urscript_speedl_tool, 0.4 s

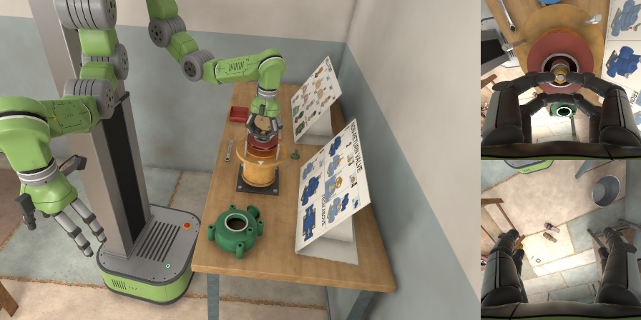R -328 532 419, 0 100 0, 92 0 -39, 126, tips 18 -74 147, 18 74 147, -18 74 147, -18 -74 147. L 105 622 918, -2 100 -6, 93 0 -37, 13, tips 19 14 131, 18 -16 130, -18 -6 131, -18 5 130. Base. Camera 836, 3 62 78, 100 -5 0

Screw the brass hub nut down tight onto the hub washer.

speedl(in_tool([0.000, 0.000, 0.000, 0.00, 0.00, 0.00]), a=5) # right
rq_move(0) # right
set_thumb([0.000, 0.000, 0.000]) # right
set_index([0.000, 0.000, 0.000]) # right
set_middle([0.000, 0.000, 0.000]) # right
set_ring([0.000, 0.000, 0.000]) # right
speedl(in_tool([0.009, 0.028, -0.001, -0.11, 0.00, -1.67]), a=5) # left
rq_move(238) # left
set_thumb([0.000, -0.005, -0.001]) # left
set_index([0.000, 0.004, -0.002]) # left
set_middle([0.000, 0.002, 0.000]) # left
set_ring([0.000, -0.001, 0.000]) # left
set_base([0.000, 0.000, 0.000])
